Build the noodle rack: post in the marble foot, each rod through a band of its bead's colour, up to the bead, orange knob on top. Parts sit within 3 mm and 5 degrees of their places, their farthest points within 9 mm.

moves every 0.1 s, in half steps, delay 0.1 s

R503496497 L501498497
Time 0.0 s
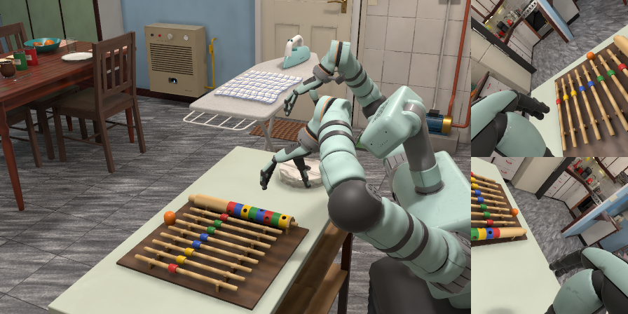C525 R546643631500600500400500507080t513490603i518589604m503590605e611651661 L524648525500600500600500493081t513510603i518411604m503410605e548619450

B501502499
B503508496
B506516491
L501498491 B510525487
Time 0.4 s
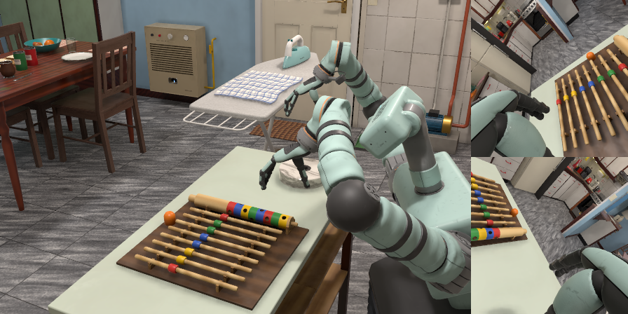C525 R547644630500600499400500507080t513490603i518589604m503590605e611651660 L523648525500600500600500492081t513510603i518411604m503410605e546619449

B513533483
B516539479
B519545476
B521550474
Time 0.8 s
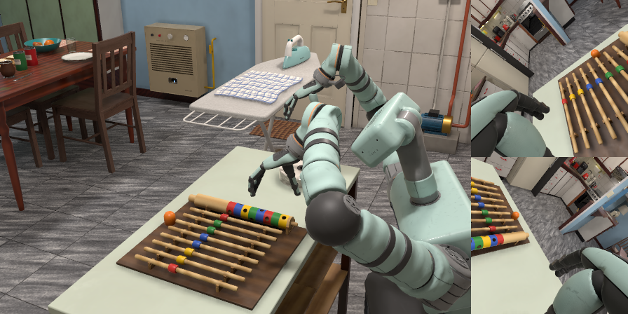C525 R545643620500600500401500513080t513490603i518589604m503590605e611651648 L516648516500600500599500487081t513510603i518411604m503410605e536619440

B523555471
B525559468
B526562467
B527563467
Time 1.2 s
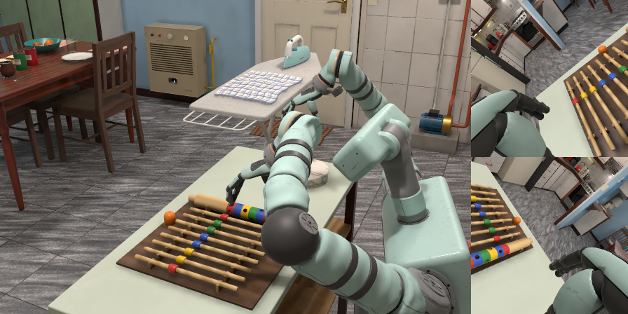C525 R542643604500600500402500522080t513490603i518589604m503590605e610651627 L503648504500600500598500478081t513510603i518411604m503410605e517619427

B528564466
B527563466
B526562467
B525559468
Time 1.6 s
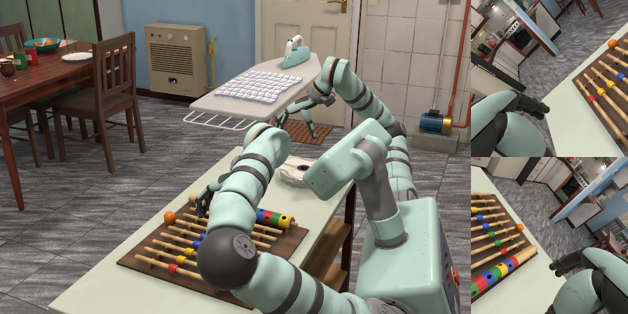C525 R536643587500600500405500532080t513490603i518589604m503590605e607651603 L487648491500600500595500468081t513510603i518411604m503410605e493619414

B524556470
B522551473
B519546476
L503496501 B516540479
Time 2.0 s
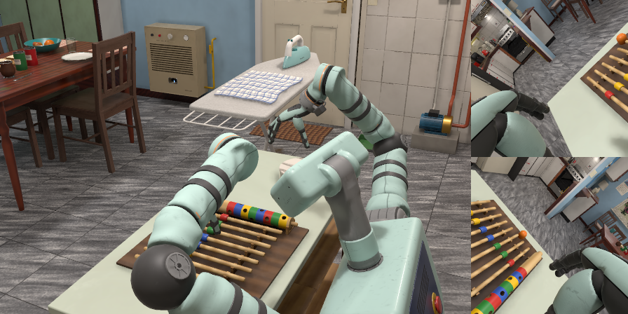C525 R529643573500600500409500540080t513490603i518589604m503590605e601651582 L472648482500600500591500460081t513510603i518411604m503410605e471619404

B514533482
B511526486
B507518491
B504510495
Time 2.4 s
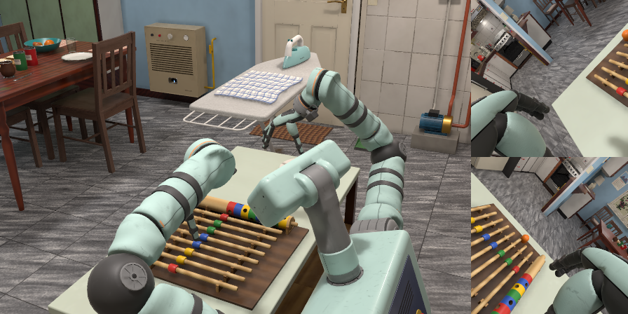C525 R525643565500600500411500545080t513490603i518589604m503590605e597651568 L463648477500600500589500455081t513510603i518411604m503410605e455619399

B501504497
B500504495
B500509491
B500515486
